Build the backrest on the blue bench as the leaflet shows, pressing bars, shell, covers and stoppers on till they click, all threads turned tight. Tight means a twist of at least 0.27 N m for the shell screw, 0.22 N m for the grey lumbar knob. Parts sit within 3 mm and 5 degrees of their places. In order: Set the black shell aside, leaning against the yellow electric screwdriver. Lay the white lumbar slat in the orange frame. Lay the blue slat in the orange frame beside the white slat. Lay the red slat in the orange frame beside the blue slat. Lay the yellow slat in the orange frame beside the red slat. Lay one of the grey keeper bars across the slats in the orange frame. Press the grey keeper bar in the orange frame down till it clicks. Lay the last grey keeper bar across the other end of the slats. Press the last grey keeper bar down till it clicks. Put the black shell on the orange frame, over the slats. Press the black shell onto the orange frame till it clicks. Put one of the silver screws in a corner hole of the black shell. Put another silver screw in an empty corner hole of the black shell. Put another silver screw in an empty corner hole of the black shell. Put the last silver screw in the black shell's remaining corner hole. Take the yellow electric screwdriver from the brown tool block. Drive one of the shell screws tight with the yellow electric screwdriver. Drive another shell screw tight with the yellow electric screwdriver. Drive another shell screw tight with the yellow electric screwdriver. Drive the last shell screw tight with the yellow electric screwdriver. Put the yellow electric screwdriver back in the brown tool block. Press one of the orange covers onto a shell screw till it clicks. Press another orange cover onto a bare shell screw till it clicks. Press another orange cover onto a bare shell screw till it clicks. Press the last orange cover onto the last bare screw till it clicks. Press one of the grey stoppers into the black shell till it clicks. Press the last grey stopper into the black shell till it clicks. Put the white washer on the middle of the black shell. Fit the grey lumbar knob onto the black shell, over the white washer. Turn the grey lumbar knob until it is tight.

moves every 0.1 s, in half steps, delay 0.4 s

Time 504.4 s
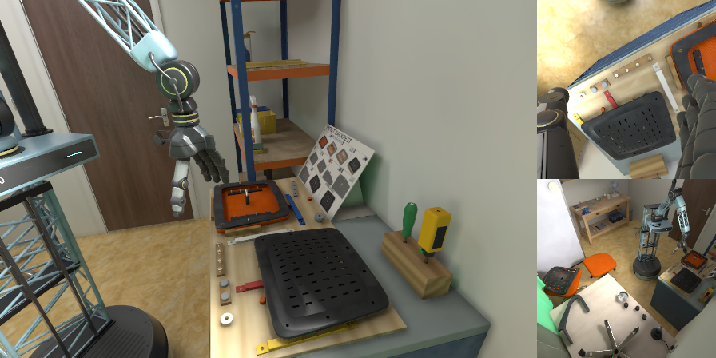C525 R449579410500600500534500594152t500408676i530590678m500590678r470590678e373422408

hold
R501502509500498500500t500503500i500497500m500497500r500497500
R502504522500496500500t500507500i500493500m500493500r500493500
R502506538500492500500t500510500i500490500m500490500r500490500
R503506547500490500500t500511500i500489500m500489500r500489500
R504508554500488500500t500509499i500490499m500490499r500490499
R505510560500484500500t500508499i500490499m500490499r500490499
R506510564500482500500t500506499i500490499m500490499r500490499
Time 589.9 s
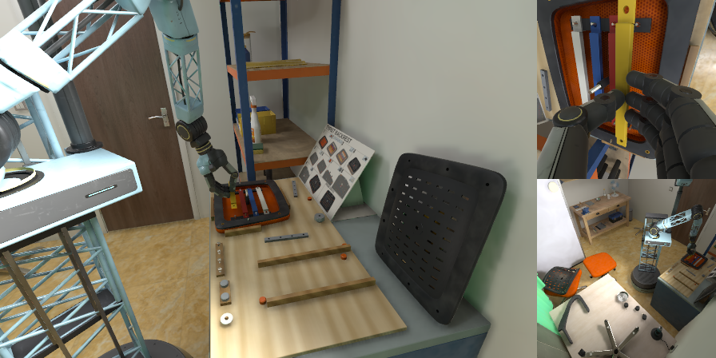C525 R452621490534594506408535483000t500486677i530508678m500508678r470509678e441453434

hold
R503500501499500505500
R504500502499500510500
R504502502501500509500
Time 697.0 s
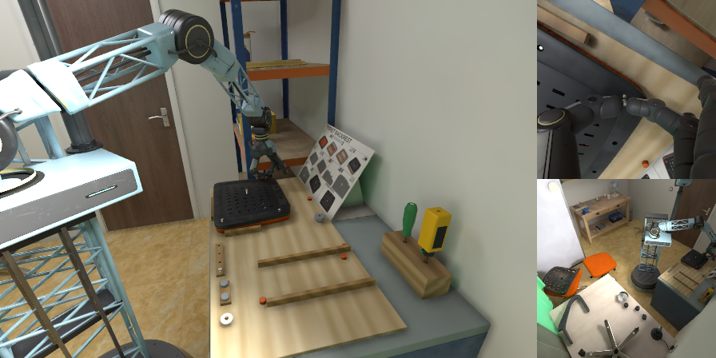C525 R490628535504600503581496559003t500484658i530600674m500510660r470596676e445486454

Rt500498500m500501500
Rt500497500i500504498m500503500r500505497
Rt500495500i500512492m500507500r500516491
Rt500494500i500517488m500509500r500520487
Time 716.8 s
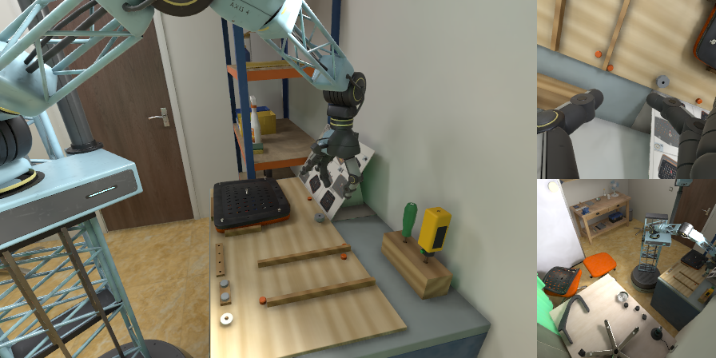C525 R548590428498600501451498587058t500456676i530622660m500537678r470619662e469467363

R588478425499520498500
R589476423499518498500r500504496
R586476426499516498500
R581478429499516498500
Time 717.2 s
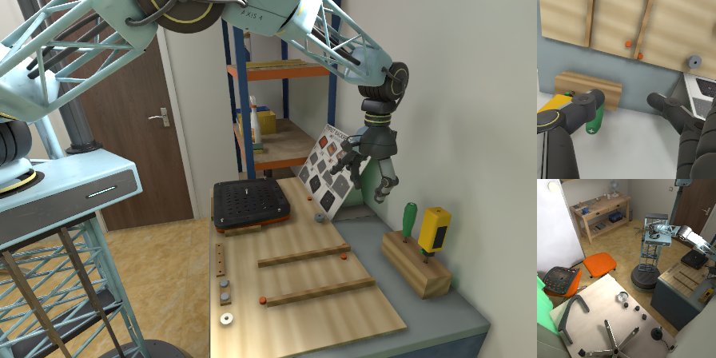C525 R565586412499600501464499593059t500458676i530621660m500539678r470622659e472472360

R575484434499514498500
R562498447499510498500
R546514463498506497500
R524516481
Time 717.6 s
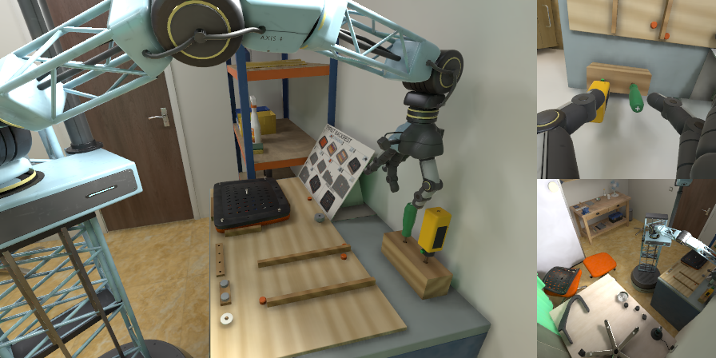C525 R583581396499600501476499597059t500458676i530621660m500539678r470621660e476483359

hold
R502498499499500498500
hold
hold
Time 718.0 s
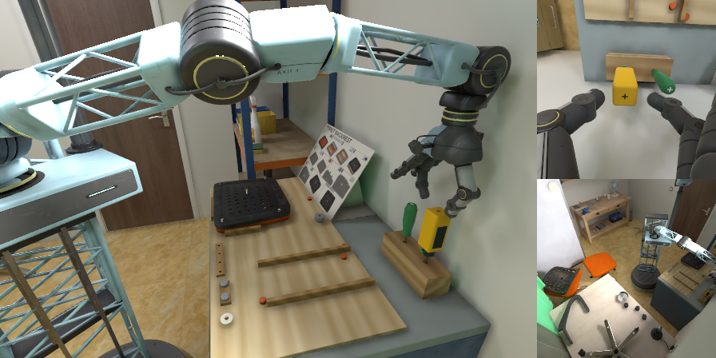C525 R594581386500600501483499599059t500458676i530621660m500539678r470621660e481498364

hold
R498516501
R501534502500498500500
R502546503
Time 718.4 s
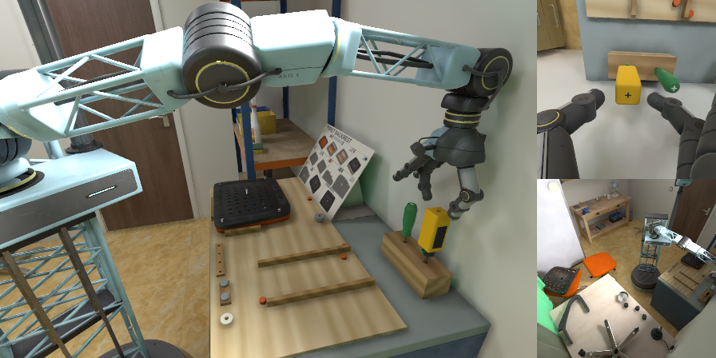C525 R595582386500600501483499599059t500458676i530621660m500539678r470621660e481499365

R502544503500496500500
R500542504
R500542504499496498500
R502544503
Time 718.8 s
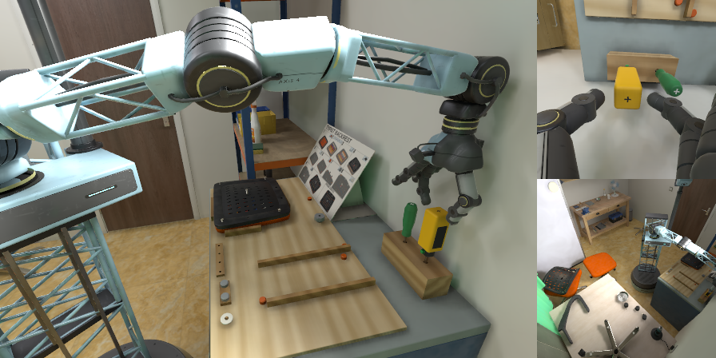C525 R595586386500600501482499598059t500458676i530621660m500539678r470622660e482501365

R502538503
R501528502
R500520500
R499514498
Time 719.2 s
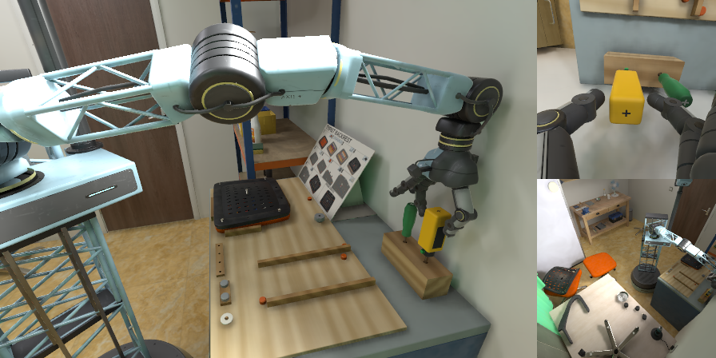C525 R595594387500600500480500598059t500458676i530621660m500539678r470622660e483506366

R499512498
R500508500
hold
hold
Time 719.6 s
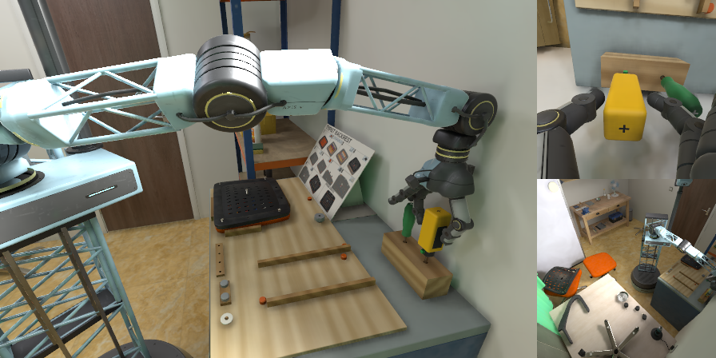C525 R596601387500600500480500598059t500458676i530621660m500539678r470622660e483510366

R499498498
Rt500503500i500503497m500496500r500503497
Rt500505500m500495500
Rm500495500
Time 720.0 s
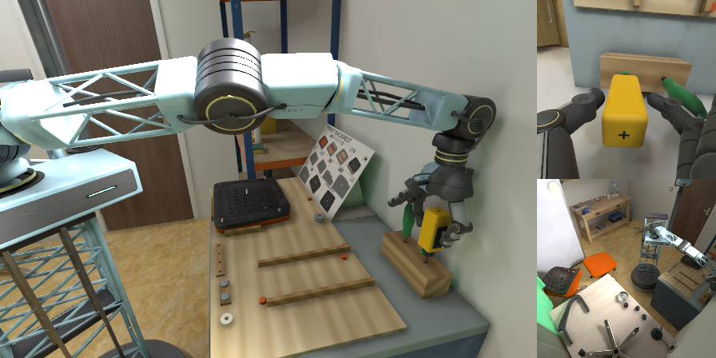C525 R596602387500600500480500598059t500458676i530621660m500539678r470622660e483511367

Rt500505500m500495500
Rt500505500m500495500
Rt500505500m500495500
Rt500505500m500495500
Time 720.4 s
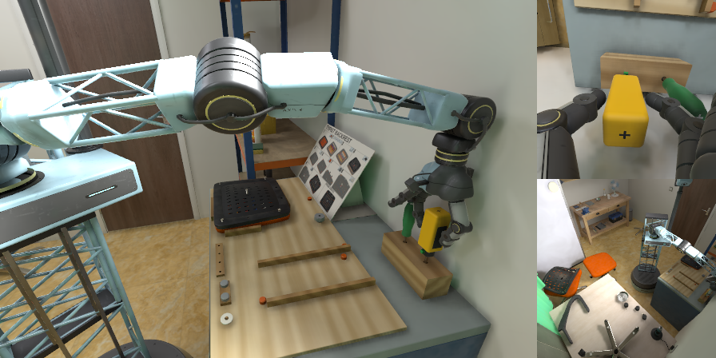C525 R596602387501600500480500598053t500460676i530621661m500536678r470621660e483511366

Rt500505500m500495500
Rt500499500m500495500
Rt500506498m500491497
Rt500519494i500501499m500472489r500501499
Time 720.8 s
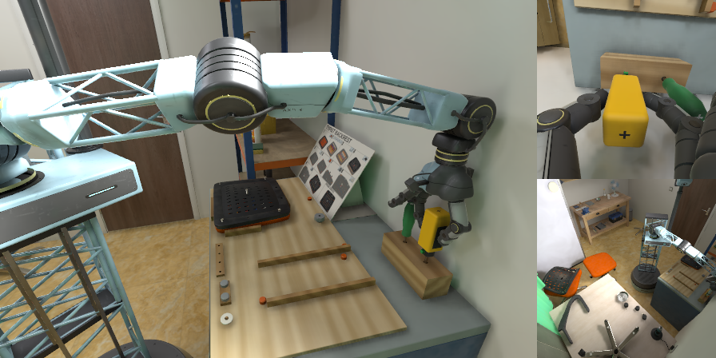C525 R596602387501600500480500598042t500465676i530620661m500531678r470621661e483511366

Rt500532488i500497502m500457479r500497503
Rt500535486i500494505m500453475r500493505
Ri500493505m500452475r500492506
Ri500495503m500452474r500493505
Ri500496503r500492505
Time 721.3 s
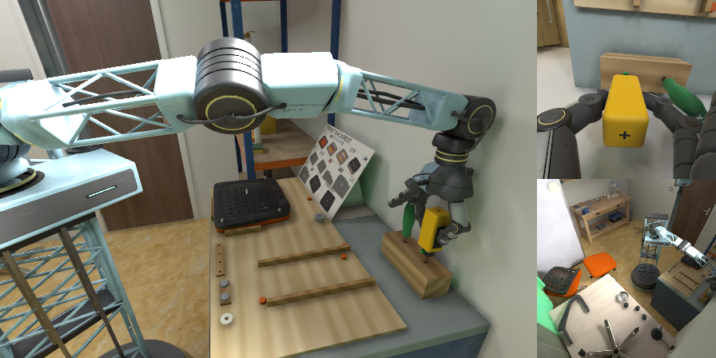C525 R596602387500600500480500598036t500467676i530619662m500527677r470620661e483511366

Ri500494504r500492505
Ri500493504r500493504
Ri500497502r500493504
Ri500498501
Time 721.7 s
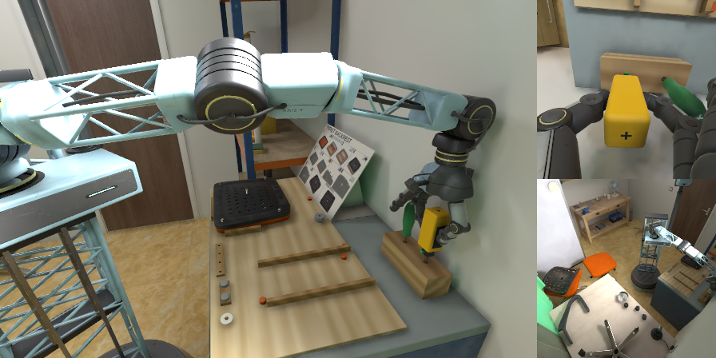C525 R596602387500600500480500598035t500469675i530610668m500527677r470611668e483511366

Ri500497501r500495502
Ri500498501r500496502
R498496501i500497501r500497501
Ri500496502r500496502
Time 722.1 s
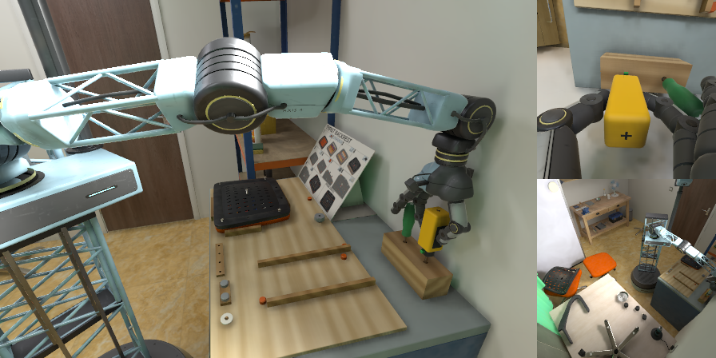C525 R596602387501600500480500598035t500469675i530605672m500527677r470603673e483511366

R500496500
Ri500496502
hold
hold
R497486499i500498501
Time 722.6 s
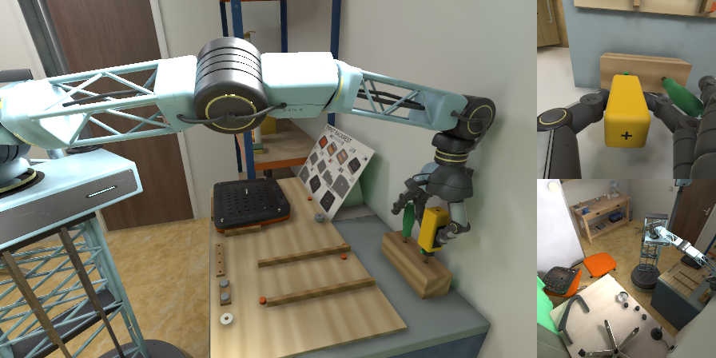C525 R595602387501600500480500598035t500469675i530601674m500527677r470597675e483510366

R497472499
R500452500
R500438500
R500430500
R496430500
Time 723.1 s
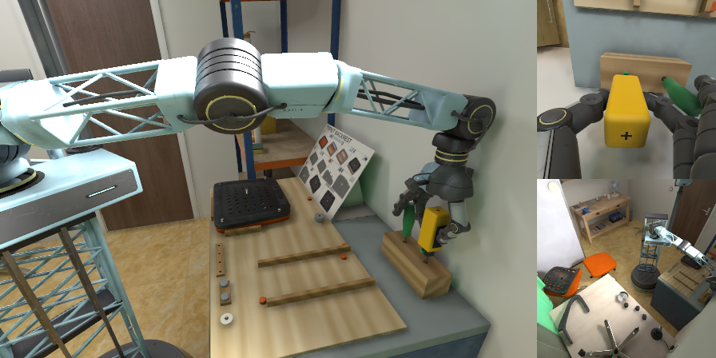C525 R596602387500600500480500598035t500469675i530597676m500527677r470595676e483510366

R477446509e491448477
R457464518
R438482525
R425490531
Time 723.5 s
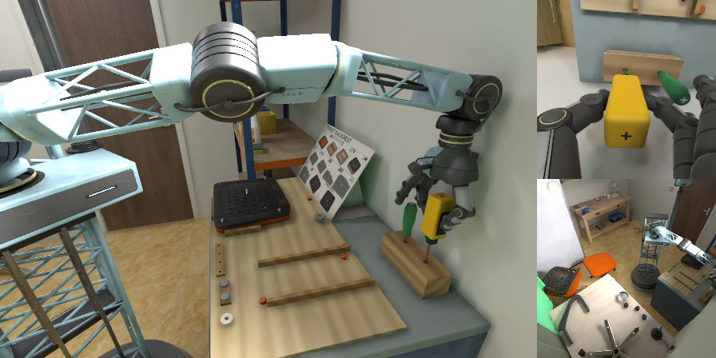C525 R596591387501600500480500598035t500469675i530596676m500527677r470595676e482504366

R415496534501498502500
R407498539
R401498540
R392498546
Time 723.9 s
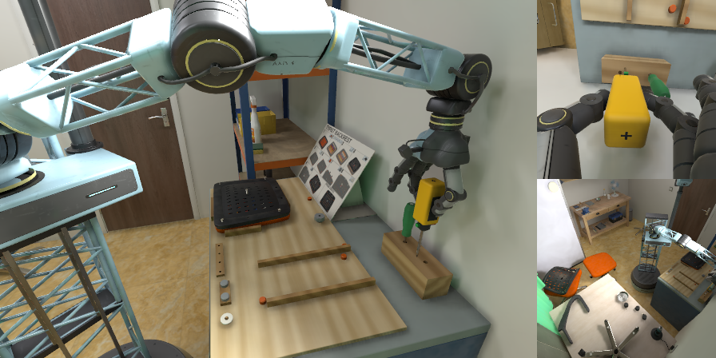C525 R589583390501600500480500598035t500469675i530596676m500527677r470595676e479490360

R389498545
R388498546e461434493
R390498547
R390498547
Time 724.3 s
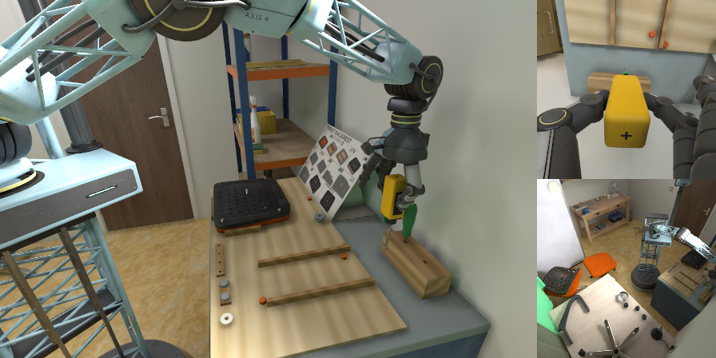C525 R571584399501600500479500598035t500469675i530596676m500527677r470595676e471473354

R390498547
R389500548
R389500548
R389500548
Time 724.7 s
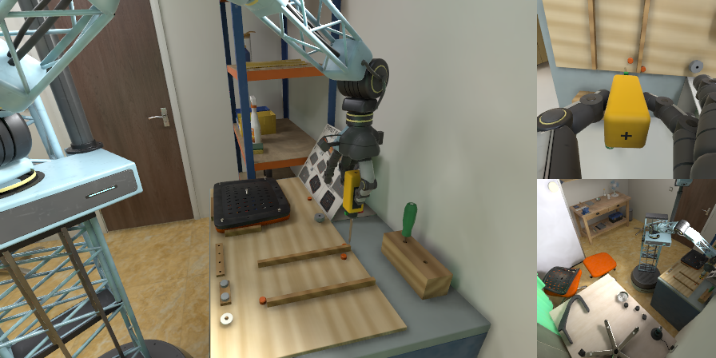C525 R548584408501600500479500598035t500469675i530596676m500527677r470595676e463458354

R390498547
R389500545e468462521
R390500547e469464523
R390500547e466464529
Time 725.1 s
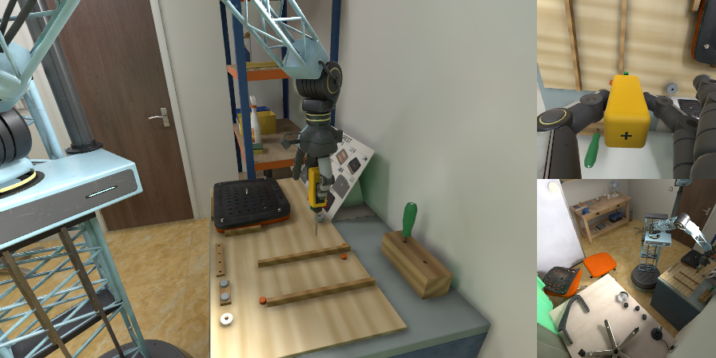C525 R529584417501600500479500598035t500469675i530596676m500527677r470595676e455446358

R389498548501500502500
R389498548
R389498545
R390500547501500502500
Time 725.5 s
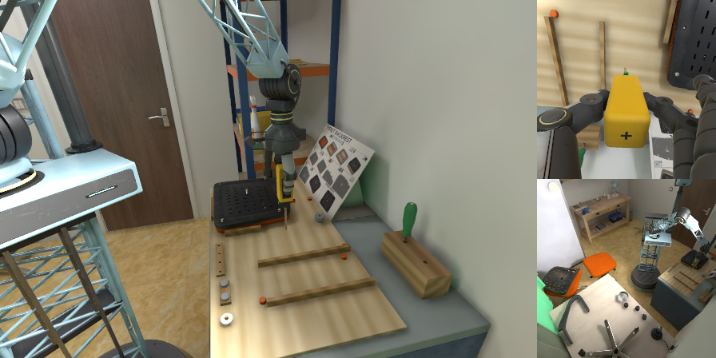C525 R506585427501600500479500598035t500469675i530596676m500527677r470595676e448438363

R389500548
R392500546
R399500541
R415500537
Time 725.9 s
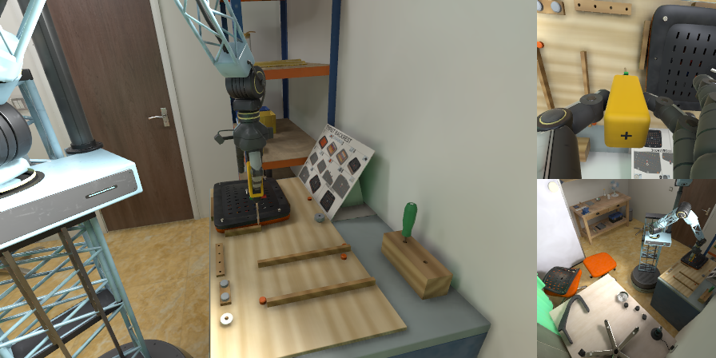C525 R484585437501600500479500598035t500469675i530596676m500527677r470595676e440430372

R430500528
R458498516
hold
hold
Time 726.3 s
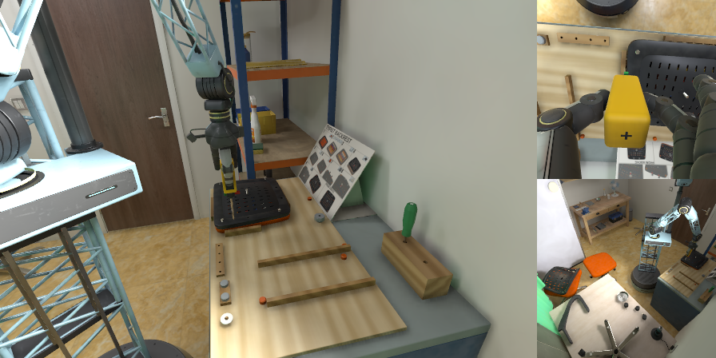C525 R460585448500600501479499598035t500469675i530596676m500527677r470595676e433425382

R502498499
hold
hold
hold
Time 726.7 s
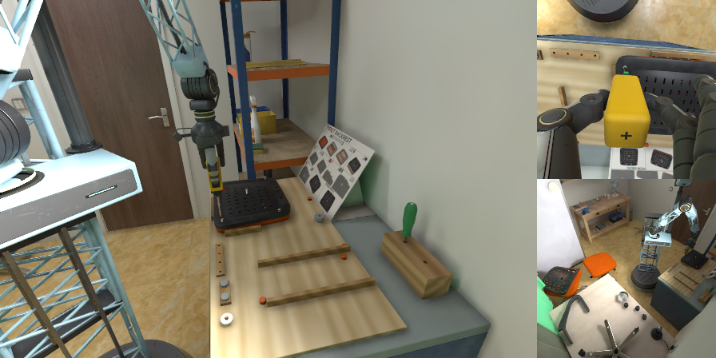C525 R451586452500600501479499598035t500469675i530596676m500527677r470595676e430423386

R499500498
hold
hold
R500498500
hold
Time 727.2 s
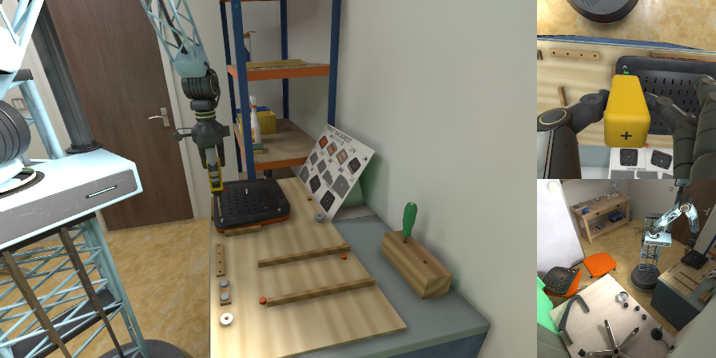C525 R451586452500600501479499598035t500469675i530596676m500527677r470595676e430423386

hold
R499502498503500498500
R499504498504500495500
R498506497504500495500
R499504498
R500504500
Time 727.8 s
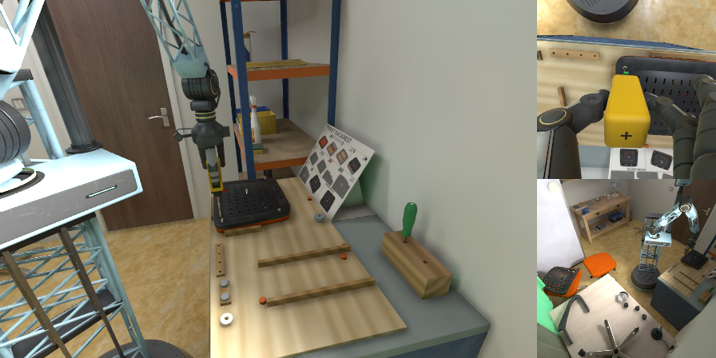C525 R451586452500600501479499598035t500469675i530596676m500527677r470595676e430423386

R500502500
R500504500
R500504500
R499506498
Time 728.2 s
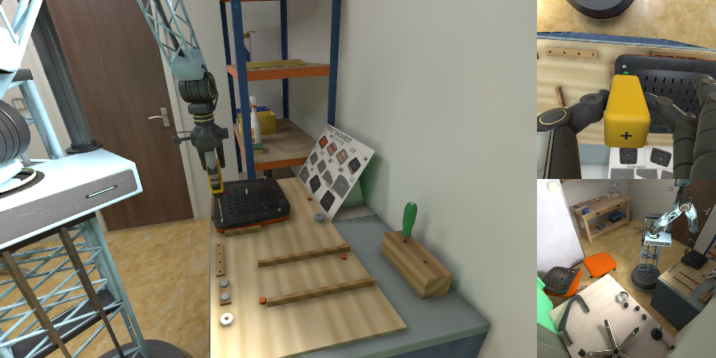C525 R451587452502600503479497598035t500469675i530596676m500527677r470595676e429423387

R499508498
R499508498
hold
R500508500
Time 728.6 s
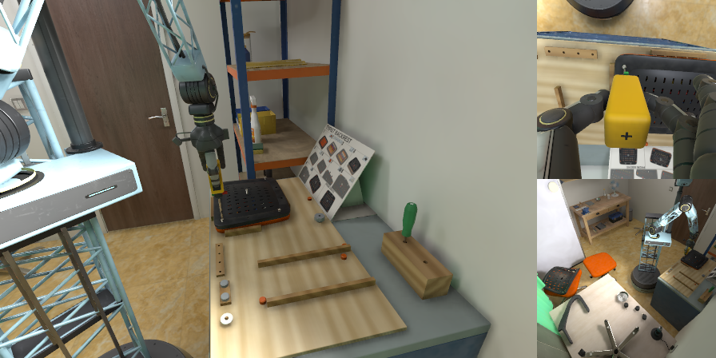C525 R451588452502600503479497598035t500469675i530596676m500527677r470595676e430423388

hold
hold
hold
hold
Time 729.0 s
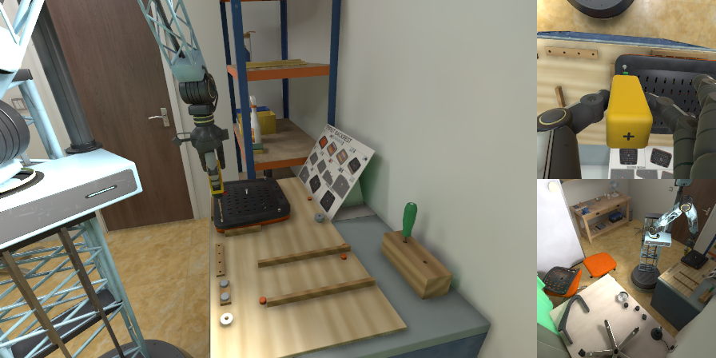C525 R451588452503600503479498598035t500470675i530596676m500527677r470595676e430423388

hold
hold
hold
R500508500
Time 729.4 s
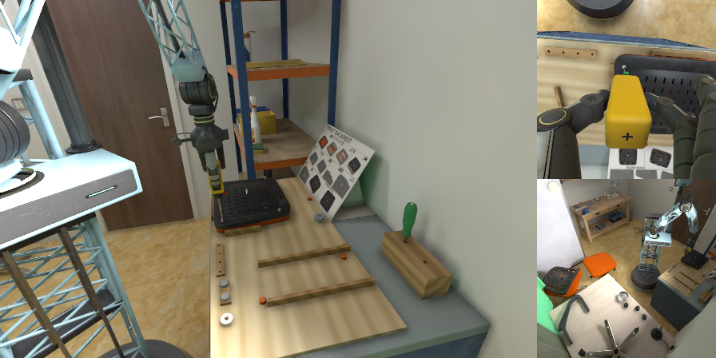C525 R451588452502600503479497598035t500470675i530596676m500527677r470595676e430423388

hold
hold
hold
hold
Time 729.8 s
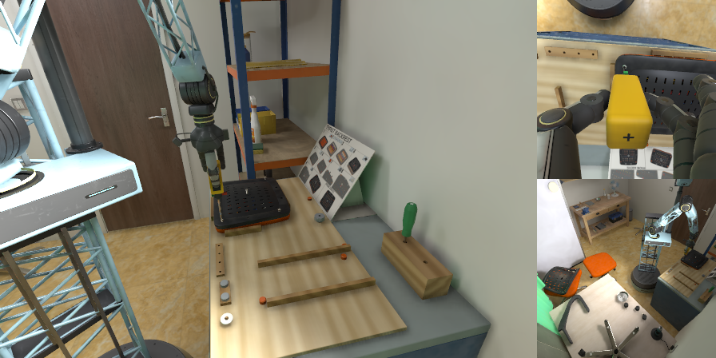C525 R451589452502600503479498598035t500470675i530596676m500527677r470595676e430423388

hold
hold
hold
hold
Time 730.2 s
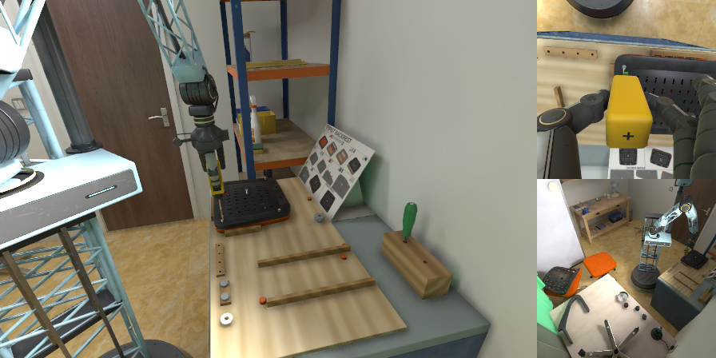C525 R451589452502600503479497598035t500470675i530596676m500527677r470595676e430424388

hold
R499506498
R499508498
hold
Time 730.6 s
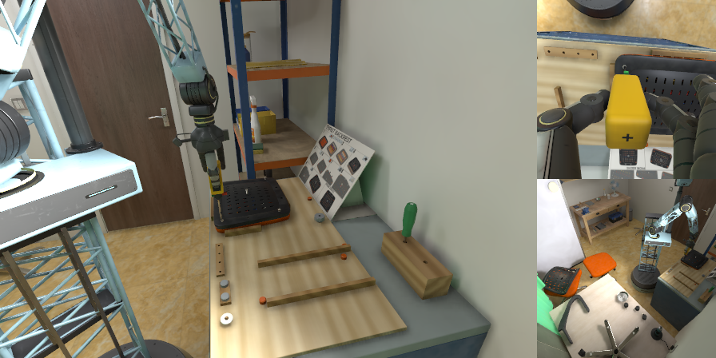C525 R451589452502600503479498598035t500470675i530596676m500527677r470595676e430424388

R500506500
hold
hold
hold
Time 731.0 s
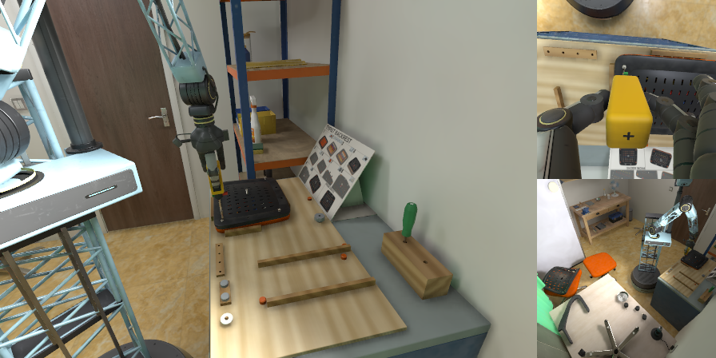C525 R451589452502600503479497598035t500470675i530596676m500527677r470595676e430424388

R499508498
hold
hold
hold
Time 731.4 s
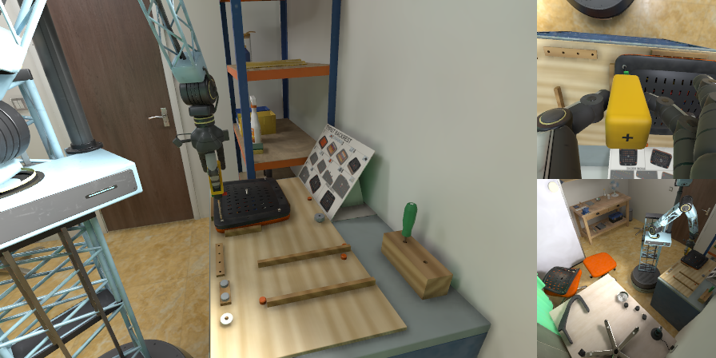C525 R451589452502600503479497598035t500470675i530596676m500527677r470595676e430424389

R500506500
hold
hold
R500508500
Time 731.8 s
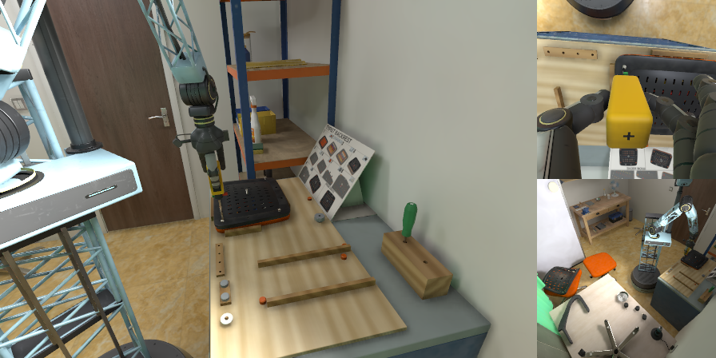C525 R451589452502600503479497598035t500470675i530596676m500527677r470595676e430424389

hold
hold
R499506498
hold
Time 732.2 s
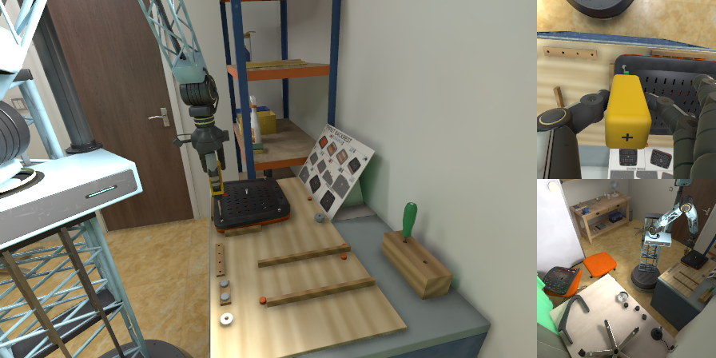C525 R451589452502600503479497598035t500470675i530596676m500527677r470595676e430424389

hold
R500508500
hold
hold
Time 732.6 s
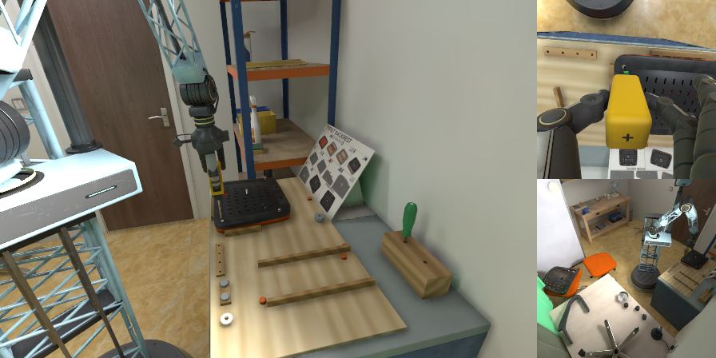C525 R451589452502600503479497598035t500470675i530596676m500527677r470595676e430424389

hold
hold
hold
R499504498
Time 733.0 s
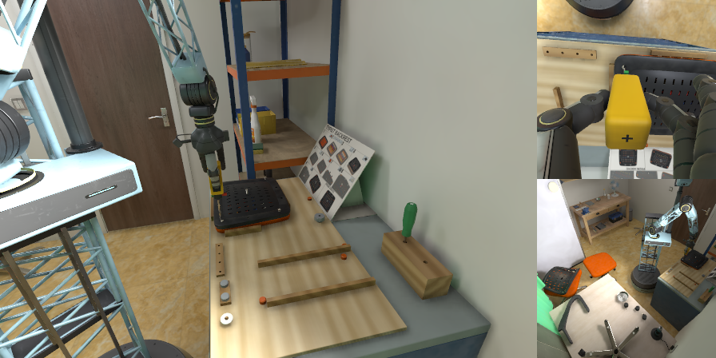C525 R451590452502600504479497598035t500470675i530596676m500527677r470595676e430424389

hold
R500506500
R500506500
hold
